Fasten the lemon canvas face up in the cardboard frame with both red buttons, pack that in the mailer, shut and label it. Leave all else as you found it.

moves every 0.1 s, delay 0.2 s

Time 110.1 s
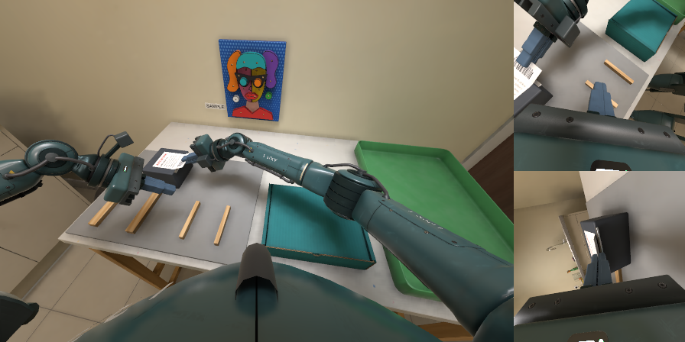C546 R440601361410540518539592491000e547571304 L446593323568571521531498405000e367550249 E500546

R510484498
R510482498
R511478498
R511474498
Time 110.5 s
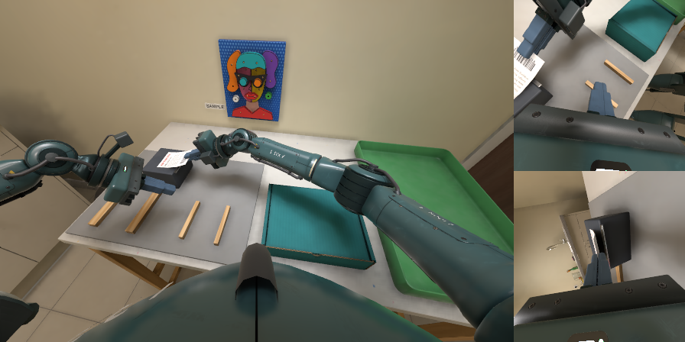C546 R444596360410541517540591492000e553569306 L446593323568571521531498405000e367550249 E500546

R511471498
R510471498
R509476499
R506483499
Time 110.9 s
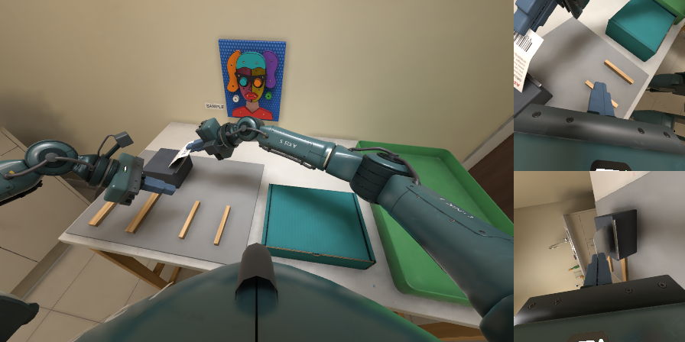C546 R449585359410541517540591492000e560563308 L446593323568571521531498405000e367550249 E500546

R503491499
hold
hold
hold
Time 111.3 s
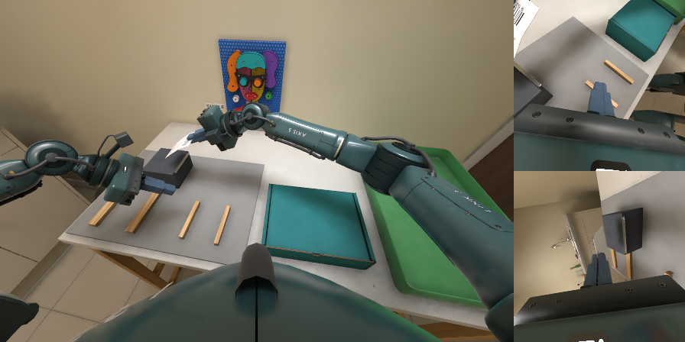C546 R451578359410541517540591492000e563559309 L446593323568571521531498405000e367550249 E500546

hold
R506501497
R514501493500500499500
R526501487
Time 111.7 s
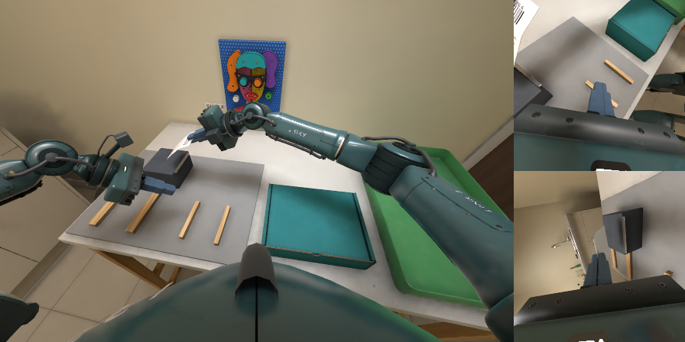C546 R452578359410541517540591492000e563559309 L446593323568571521531498405000e367550249 E500546

R535501482499499499500
R541502479499499498500
R543502478499499498500
R544502478499499498500
